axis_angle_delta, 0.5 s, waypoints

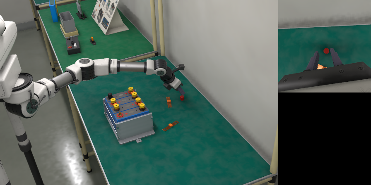R 924 366 61, 44 28 -85, 52 -86 -1, 38. Base. Camera 740 -1216 1160, -2 82 -57, 100 -4 -8

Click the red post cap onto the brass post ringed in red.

position: 0.9 0.3 -1.3; rotation: 0.19 -0.18 -0.96 1.7
base: 0.0 0.0 0.0
